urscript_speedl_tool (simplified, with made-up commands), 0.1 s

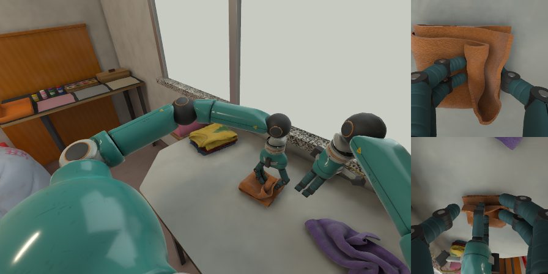R 264 468 425, -16 94 30, -70 11 -70, 49, tips 0 -34 145, 12 32 147, -12 33 147. L 186 559 514, 0 100 0, 72 0 -69, 34, tips 0 26 145, 12 -25 147, -12 -25 147. Base. Camera 598, -4 56 83, 100 8 0

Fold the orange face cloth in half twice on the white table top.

right: speedl(in_tool([0.000, 0.000, 0.000, 0.00, 0.00, 0.00]), a=5)
right: rq_move(155)
right: set_thumb([0.000, 0.000, 0.000])
right: set_index([0.000, 0.000, 0.000])
right: set_middle([0.000, 0.000, 0.000])
left: speedl(in_tool([-0.010, 0.012, 0.000, 0.00, 0.00, 0.00]), a=5)
left: rq_move(172)
left: set_thumb([0.000, 0.000, 0.000])
left: set_index([0.000, 0.000, 0.000])
left: set_middle([0.000, 0.000, 0.000])
set_base([0.000, 0.000, 0.00])
